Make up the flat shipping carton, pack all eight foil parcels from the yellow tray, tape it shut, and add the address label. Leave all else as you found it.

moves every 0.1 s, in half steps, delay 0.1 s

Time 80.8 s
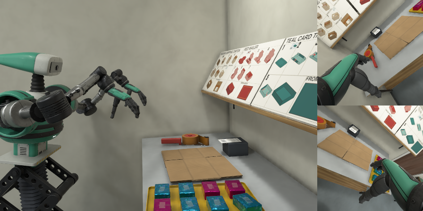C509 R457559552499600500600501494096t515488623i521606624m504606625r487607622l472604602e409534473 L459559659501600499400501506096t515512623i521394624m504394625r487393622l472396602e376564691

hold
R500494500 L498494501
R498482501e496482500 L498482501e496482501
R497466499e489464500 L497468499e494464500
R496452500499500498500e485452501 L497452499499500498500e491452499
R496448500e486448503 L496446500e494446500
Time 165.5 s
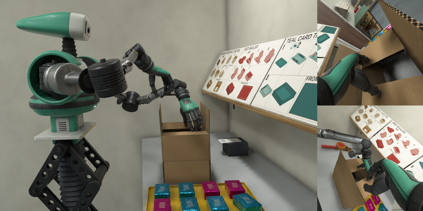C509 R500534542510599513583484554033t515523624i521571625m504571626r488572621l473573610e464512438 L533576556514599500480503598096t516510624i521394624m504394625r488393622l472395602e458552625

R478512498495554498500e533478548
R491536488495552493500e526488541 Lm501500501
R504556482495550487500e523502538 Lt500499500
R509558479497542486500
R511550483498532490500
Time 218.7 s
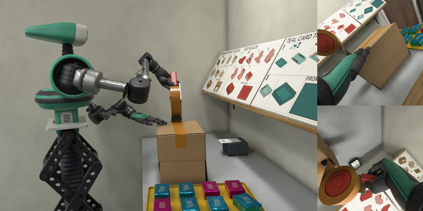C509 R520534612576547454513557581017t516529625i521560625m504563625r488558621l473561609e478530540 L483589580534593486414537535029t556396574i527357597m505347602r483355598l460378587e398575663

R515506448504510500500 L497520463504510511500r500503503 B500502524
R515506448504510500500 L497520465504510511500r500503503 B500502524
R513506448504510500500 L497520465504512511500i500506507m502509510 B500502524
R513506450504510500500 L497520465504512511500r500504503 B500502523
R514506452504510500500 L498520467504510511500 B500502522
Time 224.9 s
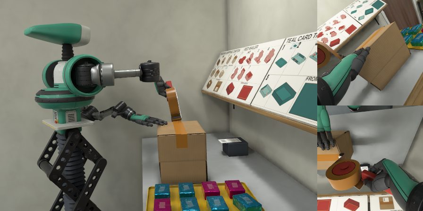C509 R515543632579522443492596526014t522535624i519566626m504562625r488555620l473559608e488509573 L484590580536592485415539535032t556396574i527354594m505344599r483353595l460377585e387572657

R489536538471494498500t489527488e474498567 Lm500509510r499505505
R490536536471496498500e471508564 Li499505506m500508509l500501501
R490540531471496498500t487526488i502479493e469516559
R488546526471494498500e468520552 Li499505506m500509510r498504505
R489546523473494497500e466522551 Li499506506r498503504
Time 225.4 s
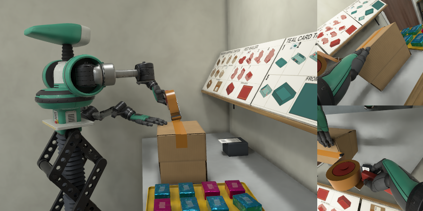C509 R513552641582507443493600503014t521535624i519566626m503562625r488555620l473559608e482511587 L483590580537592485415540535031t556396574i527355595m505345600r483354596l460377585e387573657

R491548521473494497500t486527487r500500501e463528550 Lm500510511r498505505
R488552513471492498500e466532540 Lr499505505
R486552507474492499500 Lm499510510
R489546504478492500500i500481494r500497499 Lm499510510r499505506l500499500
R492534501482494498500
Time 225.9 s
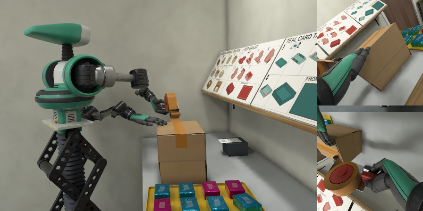C509 R509566645585491449496597478016t516534624i520565626m503564625r488557622l473559608e472521600 L483590580537592485416540535030t556396574i527356596m505346601r482355597l460377585e387573657

R496516500 Li499505506
R499504498 Lm499510510r499504505l500500499
Ll500501500
R500498500498500501500 L500518504
R503500501 Lr499505505
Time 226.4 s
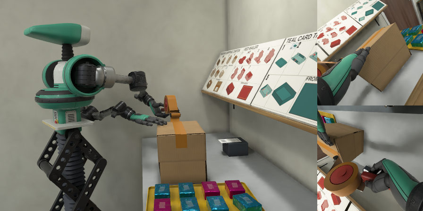C509 R509569645586489450497597474016t515534624i520565626m503564625r488557621l473559608e471522601 L483590580537591485416540535029t556396574i527356597m504346602r482355598l460378585e387573657

R510504503501504497500 Lm500510510l500499500
R516508503504510494500e486518507
R520512501507512495500e484524508 Lr499504504
R519516499507512495500e484522508 Ll500500499
R516520498506508498500e487522505
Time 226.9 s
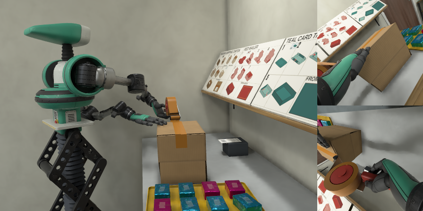C509 R512571645581489442498598480016t515534624i520565626m503564625r488557621l473559608e467526603 L483590580537591485416540535029t556396574i527357597m504347602r482355598l460377585e387573657

R513522495504506499500e490522502
R510514492502504499500t491527488r501498499e498512494 Lr499504504
R503506490 Ll499498498
R500500489 Lr500503503
R501498491 Li500505505m499510510
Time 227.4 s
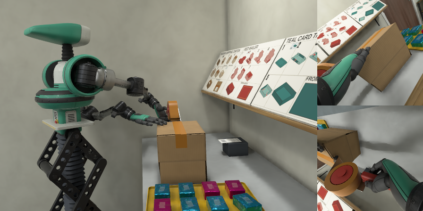C509 R514575643579491439498598483016t514533624i520564626m503564625r488557621l473559608e468530602 L483590580537591485416541535029t556396574i527357597m504347602r482355598l460377585e387573657

Ll500499498
R501498497
Ll500501500
R502498499 Ll500501501
hold
R501498497 Lm499510511
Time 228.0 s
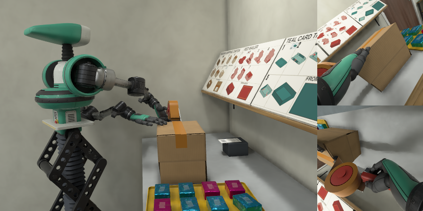C509 R514575642579491439498598483016t514533624i520564626m503564625r488557621l473559608e469529601 L483590580537591485416541535029t556396574i527357597m504347602r482355598l460377585e387573657

R500498496t494528487m502489496r500498499 Li499505505
R500498494
R502498493 Lm499509510
Rt495528487m500490497 Lm499510510
R502498495
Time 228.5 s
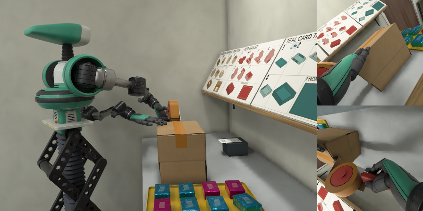C509 R514575642579491440498598483016t513533624i520564626m505564625r488556621l473559608e470529600 L483590580537591485416541535029t556396574i527357597m505346602r483355597l460377585e387573657

hold
R502498495 Li499506506m499509509
R502498493
hold
R504498494 Lm499510509r499502503
R504498494t497528488 Li499506507
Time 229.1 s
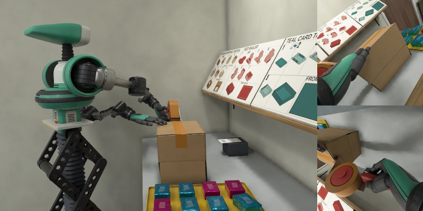C509 R514574642579491440498599483016t513533624i520564626m504564625r488556621l473559608e470529600 L483590580537591484416540535029t556396574i527357597m505346602r483355597l460377585e387573657

hold
Lm499510510r499502502
Li499506506m499511510
hold
Lm499511511r499502503
R502500493t498529488r500499500 Lm499512511
R503502490 Lr499502502
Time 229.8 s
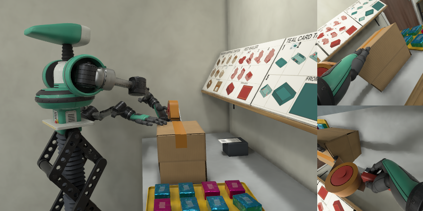C509 R514574642579491440498599483016t513533624i520564626m504564625r488556621l473559608e470529600 L483590580537591484416540535029t556396574i527357597m505347602r482355598l460377585e387573657

R503504490500500500500 Li499505506
R504508492 Lm498512512
R504510492502502499500
R504512492504502500500t500529488r500499499 Lr499502502
R504514492504500500500 Li499504505m498511511
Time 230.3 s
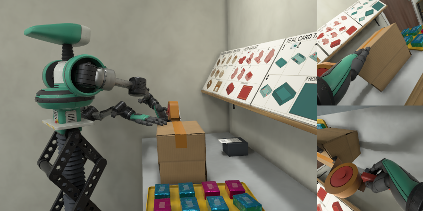C509 R514576641579492439499599485016t513533624i520564626m504564625r488556621l473559608e471530599 L483590580537591484416541536029t556396574i527357597m505347602r482355598l460377585e387573657

R504514492503500501500 Li499504504
R502514493503500501500 Li499506506r500502502
R502512495504500499500 Li499505505m499511511
R500510496502500499500 Li499504504
R500508496t495528488i500481493m501492497r500498500 Li500504503
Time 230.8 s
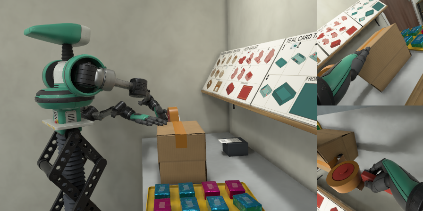C509 R514580640579495439498599490016t517533625i520565626m504563625r488556620l473559608e472531597 L483590580538591484416541535028t556396574i526358598m504347603r482356598l460377585e387573657

R501504497500500500500 Li500504502m499510509
R501500497 Lm500509509
R501498497r500501500 Lr501501501
Li499506504
hold
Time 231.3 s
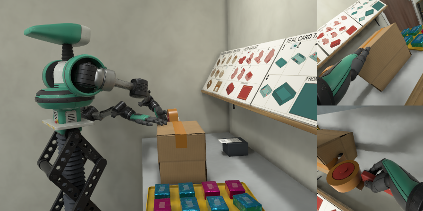C509 R514581640579496439499600492016t517533625i519565626m505563625r488555621l473559608e472532596 L483590580537591485416540535029t556396574i527357596m505346601r482355597l460377585e387573657

Li499505504
R500498500496500501500t494528487m500493497r500499500 Li499503504
R491496505492496501500 Li499504505r500502503
R485494510485492501500 Lm498511511
R485494510481490501500 Li500505506
R488496507480492499500 Li500505506r500502502
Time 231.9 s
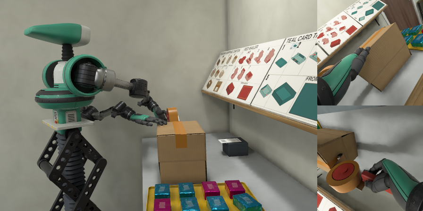C509 R512580641582493443498599485016t516534624i519566626m504563625r488555621l473559608e470532598 L483590580537591485416540535029t556396574i526357596m505346601r482355597l460377585e387573657

R494496500485496499500 Li500506507r500503503
R496494495491498499500t494527488i501480493m500492497 Lr500502502
R500494496 Lm499512512r500503503
hold
Li500506507
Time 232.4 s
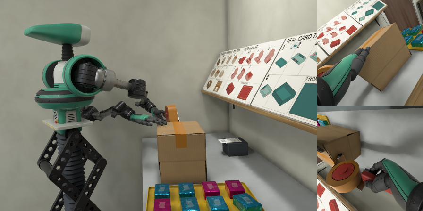C509 R510579642583488446499597477016t516533624i520566626m504563625r488555621l473559608e469532599 L483590580537591484416541535029t556396574i527357597m505347602r482355597l460377585e387573657

Lm498511511
hold
Rt493527488 Li500504505r500502502
R501498497
hold
R503498497 Li500504504r500502503
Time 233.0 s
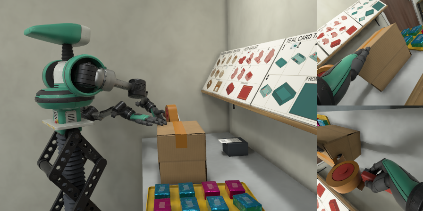C509 R510579642583488446499597477016t516533624i520565626m504563625r488555621l473559608e470532599 L483590580538591484416541535029t556396574i527357597m504347602r482355597l460377585e387573657

Li500504505
Li500503504
Lr500502502
hold
R502500495 Lm498511511
R502500493 Li500504505
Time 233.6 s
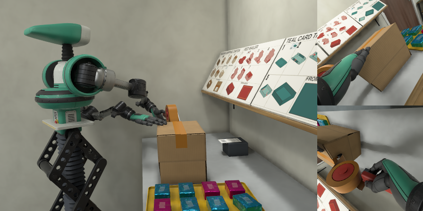C509 R510579641584488446499597478016t516533624i520565626m504563625r488555621l473559608e470532599 L483590580537591484416541535030t556396574i527356597m504346602r482355597l460377585e387573657

Li500504504
R502498495 Lm498512510
Li500503503
Lm498512511
R502500493496500500500 Li500504504m498513512
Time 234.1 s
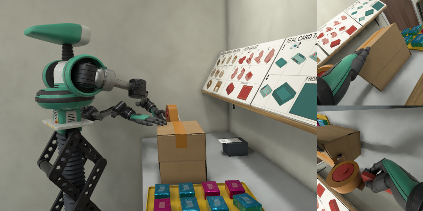C509 R510579641584488446499597478016t515533624i520565625m504563625r488555621l473559608e470532598 L483590580537591484416540536030t556396574i527356596m504347601r482355597l460377585e387573657

R500502494 Lr500503503
R502504495 Li500505504
R502504495
Li500505505
R502502493
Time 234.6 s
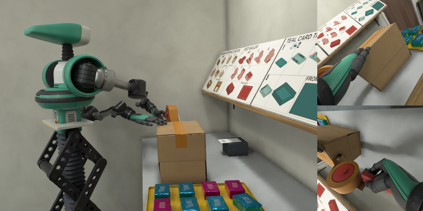C509 R510580641584488447500597477016t515533624i520565625m504563625r488555621l473559608e470533599 L483590580537591485416540536029t556396574i527357596m504347601r482355597l460377585e387573657

Lm498513513r500503503
Li499505505
Li499505506r500503504
Lm498512512r500503504
Rm501493498r500499499
R504502494 Li500504505r500502503
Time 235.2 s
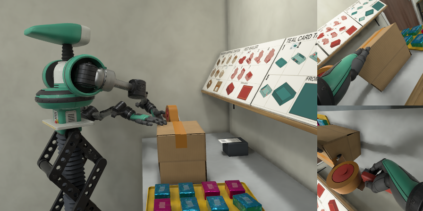C509 R510580641584488447500597477016t515533624i520565625m504563625r488555621l473559608e470533599 L483590580537591484416541536029t556396574i527357597m504347602r482355598l460377585e387573657

R504504492 Li500504504
R504508492 Lr500501502
R504510494 Lr500502502
R504510494r500498499 Lr500503503
R502508493 Lr500502502
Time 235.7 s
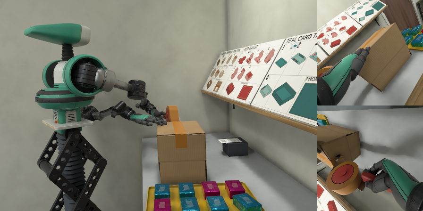C509 R510582641584488447500597477016t514533624i520564625m504563625r488555620l473559608e469534599 L483590580538591484416541535029t556396574i527357597m504347602r483355598l460377585e387573657

R502506493 Li499504505m498511511r500501501
hold
Rt497527488 Li499503504r499501500
Lm498511510
Lm498510510r500501499
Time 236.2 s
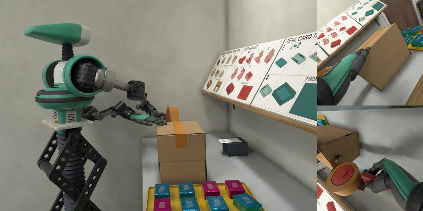C509 R510583641584488447500597477017t513532624i520564625m504564625r487555620l473559608e468534599 L483590580538591485416541535029t556396574i527357597m504347603r482356599l460377585e387573657

R502500495t498528489 Li500503503r500501499
Lr500501499
Li500502502m498510510r500500498
Li500503503m498510509r499499497
R502500493500502500500t499528488 Lr499498496
R502500493504502500500 Lr499498495
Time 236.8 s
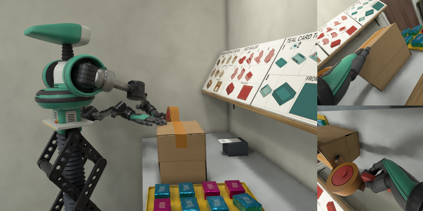C509 R510583641584488447500597477017t513532625i520564625m504564625r487554620l473559608e468534599 L483590580538591485416541535029t556396574i527356597m504347602r482355598l460377585e387573657

R504500492504500500500 Lr499497494
R504500494504500500500t500528488 Lm498511511r499497494
R502500495 Lr500500501
R500500494502502499500 Li500505505m498512512
Lr501503505
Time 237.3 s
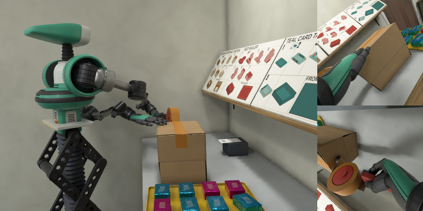C509 R510584641584491446499598482017t514532624i520564625m504564625r487554620l473559608e470534597 L483590580537592484416540535030t556396574i527356596m504346601r481352593l460377585e387573657

Rt500528488r501500500 Li500505506r501503503
Lm498512513
Lr500502502
Lm498513513r500501502
Li499505506r500500501
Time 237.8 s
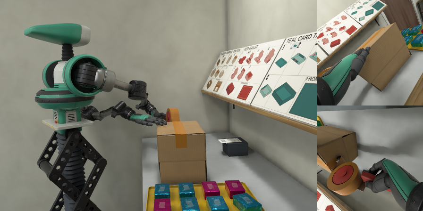C509 R510584641584491446499598483016t514532624i520564625m505564625r488554620l473559608e470534597 L483590580537591484416540535030t556396574i527356596m504346601r482355596l460377585e387573657

Lm498513512r500501502
hold
R507484495507506497500 Li500506506m498512511r500501501
R515460494522516492500 Lr501500500
R516436485536518493500
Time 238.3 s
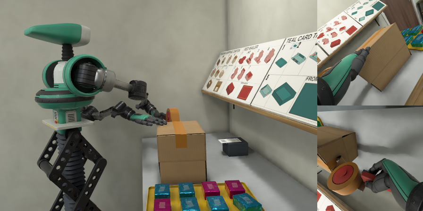C509 R511582640582492443501599488016t515533624i520565625m505563625r488554620l473559608e472532595 L483590580537591484416541535029t556396574i527357597m504347602r482355597l460377585e387573657

R507416474546510498500e568446425 Li500505505r500501501
R504406458553502499500e577426398
R504402443558502500500e570410378 Lr499500500
R506406431559504504500e554418358 Li500505505r500501501
R510414424562506507500e533446349 Lr500501501
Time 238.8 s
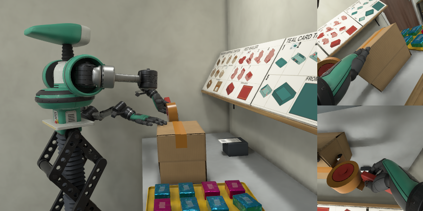C509 R513560630578521441503593536016t516533624i520565625m505563625r488554620l473559608e490513566 L483590580537591484416541535029t556396574i527357597m504347602r482354597l460377585e387573657

R513426420560506505500e514474343 Lm498512512
R511440421553504506500e496486346 Lr500501501
R508454429546504504500e482498361
R505466440537502503500e474506384
R502482459524500502500
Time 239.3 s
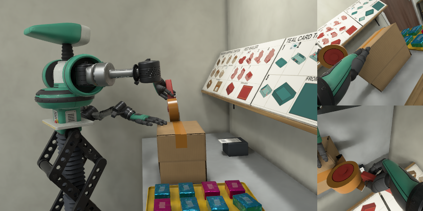C509 R515545610574552458501562578016t516533624i521565625m505563625r488554620l473559608e488510528 L483590580537591484416541535029t556396574i526357597m504346602r482355597l460377585e387573657

R501492480 Lr500502502
R503498497500502500500
R503500501 Lm499512512
hold
R503496484500496500500 Li500505506
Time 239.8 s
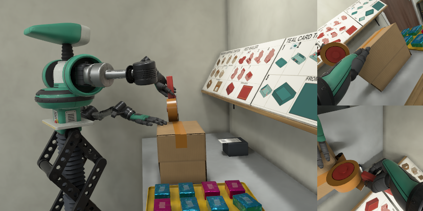C509 R515543607574555462501555583016t517533624i521565625m505563625r488554620l473559608e486510523 L483590580537591484416541535029t556396574i527357597m504346602r482355597l460377585e387573657

R508488452506492498500
R509486439507492497500
R506494459t495528488i500480493m500495499
R505502485497498499500
Rt491529487m500497499 Li500505505m499512511
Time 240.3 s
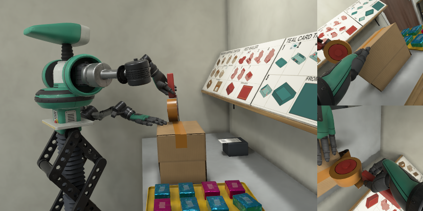C509 R516540599577556469498550586016t520532625i520566625m505561625r488554620l473559608e480510511 L483590580537591485416540535029t556396574i526357597m504346602r482355597l460377585e387573657

hold
R506504476498500501500 Lr500502502
R510506436504496500500t490528488
R510508424506496500500 Lr500502503
R506510449500498500500
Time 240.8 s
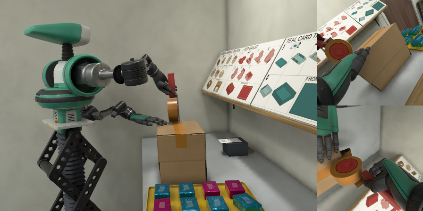C509 R517540592578556474496546589017t520532625i519567625m504561625r488554620l473559608e471509500 L483590580537591484416540536029t556396574i527357597m505347602r483355597l460377585e387573657

Rt487528487 Lm498512511
hold
Lr500501501
R506516470494500502500 Lm498512511
R508520420500494500500 Li499504504
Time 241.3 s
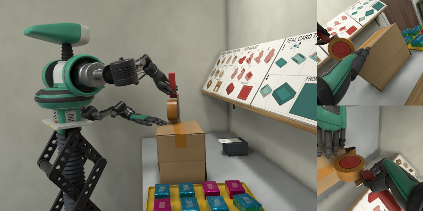C509 R517539589579556476496545589016t522533624i518568625m504560625r488554620l473559608e469509498 L483590580538591484416541535029t556396574i527357597m505347602r483355598l460377585e387573657

R507522405501492497500 Lm498512512
R503520439i504475493m500499500
Rt495529487i504477494m501495497 Lm498512512
R509518495 Li500504505m499511511
hold
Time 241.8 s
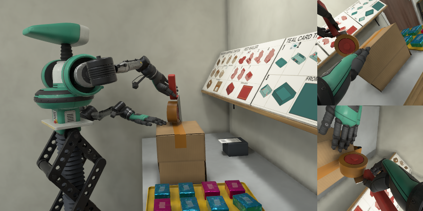C509 R517540576583554483494539592014t527535623i517570626m504559624r488554620l473559608e451507485 L483590580538591485416541535029t556396574i526357597m504347602r482355598l460377585e387573657

Rt490527488m500497499 Li500504504
hold
R503516503490502508500 Li500504504
R502514523488504509500t488527488m500499499 Lr501501501
R500510540486506509500 Li500504505
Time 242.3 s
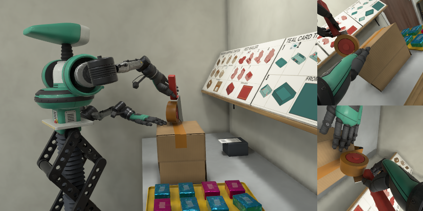C509 R517540577582554481494540591013t529535623i517569626m504557623r488554620l473559608e455507487 L483590580537591485416541535029t556396574i527357597m504347602r482355597l460377585e387573657

R499508549484506508500
R500508551484506508500 Li500504505
R499506554486508507500
R497506544488506507500 Li500503504m498512511
R500506522 Li500504504r500502502
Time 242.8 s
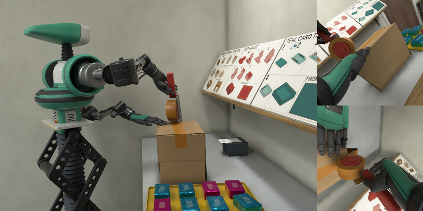C509 R517539589579555473498547588015t525535624i519569626m504560623r488554620l473559608e470509499 L483590580538591484416541535029t556396574i527356597m504347602r483355597l460377585e387573657

Li500505505
Li499506506
Li500504504
R501506508495502504500
R499506532493504505500
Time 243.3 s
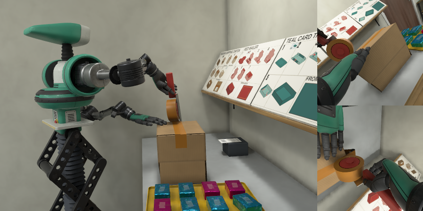C509 R516539592578555471498549587015t524535624i520570626m504560623r488554620l473559608e474510503 L483590580538591484416541535029t556396574i527357597m504347602r482355597l460377585e387573657

R497506550491506504500e547500562 Li500503504m498511511
R498504556489506504500i500476492m501495499
R497502555489506504500
R497504555486504503500t497526489m500492498 Li500502503
R497504550483502500500 Li500503503
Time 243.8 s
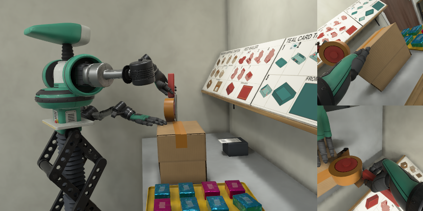C509 R515541605574555462501556583016t521535624i521569626m505563625r488555620l473559608e486510524 L483590580537591484416541535030t556396574i527356597m504346602r482355597l460377585e387573657

R498506541481500501500 Li500504504
R500506528485500499500 Li500503503
R500502513t498527488 Li500503503
Li500503502
hold
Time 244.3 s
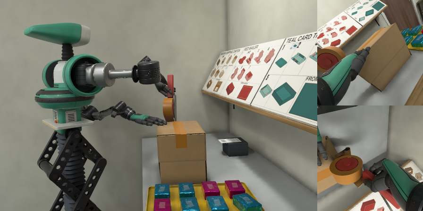C509 R515542613574550455501565576015t522535624i520569626m504562625r488554620l473559608e490510535 L483590580537591484416541535029t556396574i527357597m504347602r482355597l460377585e387573657

Li501503502m499511511
R503500503496496501500 Li501503501
R504502509490490502500 Li501502500
R505506513485486501500t499527488i499476492 Li501501500
R506508517481482501500 Li500502500
